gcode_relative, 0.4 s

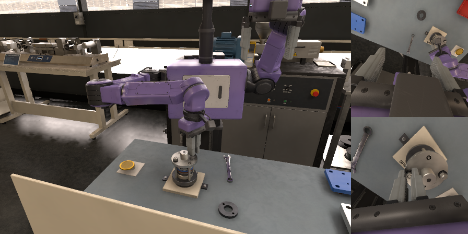R 403 -53 131, 0 0 -100, 69 -72 0, 12. L 490 121 465, 0 0 -100, 0 -100 0, 94. Base. Camera 1064 -57 557, -91 -7 -41, -7 100 -2

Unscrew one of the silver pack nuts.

T1 G91 G1 X0.2 Y-0.2 Z0.2 A-0.2 B-0.2 C44.6 S0.1
